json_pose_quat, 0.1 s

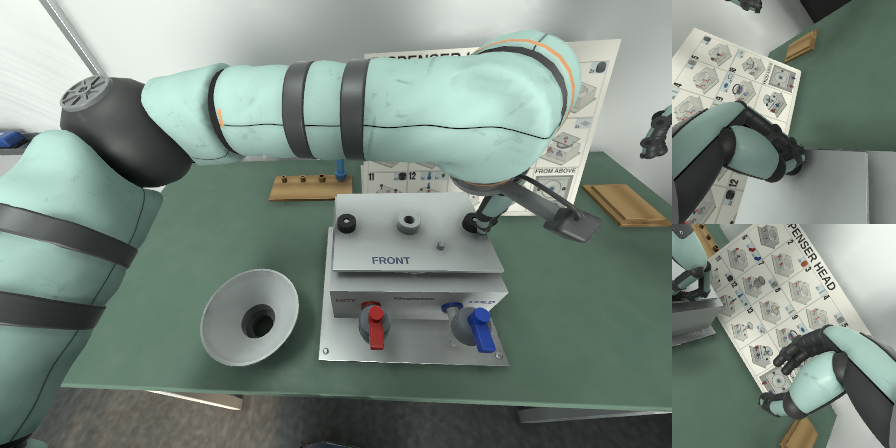R 529 -311 221, 0 0 -100, 91 42 0, 31, tips 13 17 104, 20 61 105, 6 61 105. L 499 -137 133, 0 0 -100, -77 64 0, 2, tips 21 -33 103, 22 -40 105, 5 -56 105. Base. Camera 257 9 387, 65 14 -75, 15 -99 -6
{"right": {"position": [0.529, -0.311, 0.221], "rotation": [0.002, 0.538, 0.843, 0.002], "gripper": 0.031, "thumb": [0.013, 0.017, 0.104], "index": [0.020, 0.061, 0.105], "middle": [0.006, 0.061, 0.105]}, "left": {"position": [0.499, -0.137, 0.133], "rotation": [0.001, 0.424, -0.906, 0.000], "gripper": 0.002, "thumb": [0.021, -0.033, 0.103], "index": [0.022, -0.040, 0.105], "middle": [0.005, -0.056, 0.105]}, "base": [0.000, 0.000, 0.000]}

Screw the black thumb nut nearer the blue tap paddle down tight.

{"right": {"position": [0.530, -0.309, 0.221], "rotation": [0.001, 0.538, 0.843, 0.001], "thumb": [0.013, 0.018, 0.104]}, "left": {"position": [0.501, -0.135, 0.132], "rotation": [0.001, 0.424, -0.906, 0.001], "gripper": 0.000, "thumb": [0.017, -0.058, 0.090], "index": [0.014, -0.025, 0.097], "middle": [0.005, -0.042, 0.099]}}
